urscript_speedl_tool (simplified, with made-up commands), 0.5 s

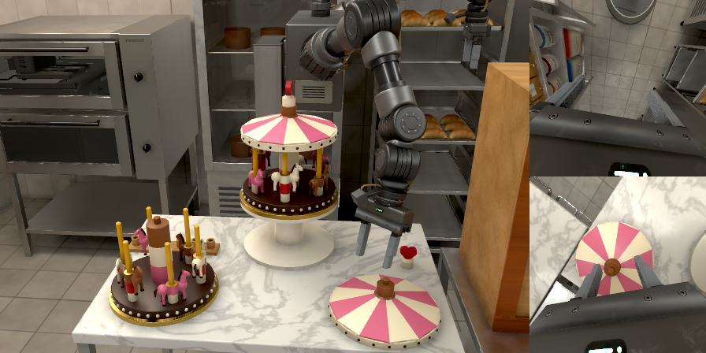R 223 609 952, -21 96 -19, -70 -1 72, 58. L 645 338 1652, 0 100 0, 16 0 99, 110. Base. Camera 755, -1 40 92, 100 2 0

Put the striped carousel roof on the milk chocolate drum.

right: speedl(in_tool([-0.045, -0.047, 0.041, 0.08, -0.04, -0.27]), a=5)
right: rq_move(120)
left: speedl(in_tool([0.000, 0.000, 0.000, 0.00, 0.00, 0.00]), a=5)
left: rq_move(0)
set_base([0.000, 0.000, 0.000])
